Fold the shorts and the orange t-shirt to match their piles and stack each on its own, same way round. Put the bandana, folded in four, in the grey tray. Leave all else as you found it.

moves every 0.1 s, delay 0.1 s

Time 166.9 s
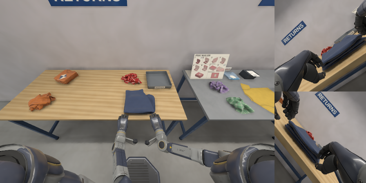C549 R535684336502574567471436571020t515530625i521564626m504565626r488565622l472567609e601619258 L481683335502574567495567426022t515472624i521435626m504435625r487435621l472432609e497616226 E500549

hold
Le507496507
Le512493512
R500497500499500500500t500494500i500505500m500505500r500505500l500506500 L498498500499500500500t500506500i500494500m500494500r500493500l500494500e511494509
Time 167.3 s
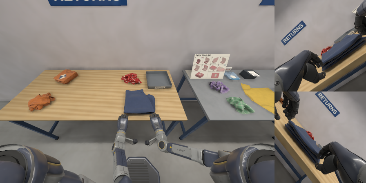C549 R535684336502574567471436571020t515530625i521564626m504565626r488565622l472567609e601619257 L481683334502574567495567426022t515472624i521435626m504435625r487435621l472432609e498616226 E500549

R502492501496500502500t500486500i500514500m500513500r500514500l500513500 L496492501497500500500t500514500i500486500m500485500r500485500l501487500e505496499
R504484502493500504500t500485500i500515500m500514500r500515500l501512500 L492485502495499499500t500514500i500486500m500486500r500488500e499497490
R506475503491500506500l500509500 L489476504492499499500r500492500l500492500e498497487
R507470504489500507500 L486471505491499500500l500496500e500497491
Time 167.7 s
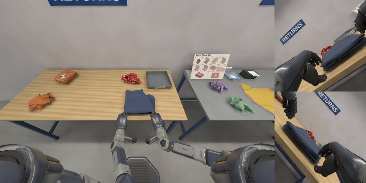C549 R536680336500578563473440575044t515518625i521577626m504576626r487577622l472578609e604616256 L479680335502577563495563423046t515483625i521423626m504422625r487422621l473421609e500613226 E500549

R508469505488500507500r500501500 L485470507491499500500e503497498
R508470506489500507500 L486470508491499499500r500499500e512492511
R509468508490502505500 L484469510491499500500e524484528
R510466509491503502500 L484468511491501500500e525482537
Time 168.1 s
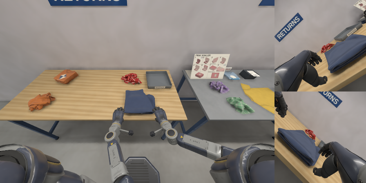C549 R539668339491587548479451584052t515513625i521580626m504580626r487581622l472582610e613607257 L474667338502585552497552415052t515487624i521420626m504420625r487420621l473417609e503611226 E500549

R511465510491504499500 L483467512490502500500e520484542
R511466510491504499500 L483468511490502501500e516484544
R510468510492504499500 L487477507493501501500e521469550
R509471510493503499500 L493490503e516471536
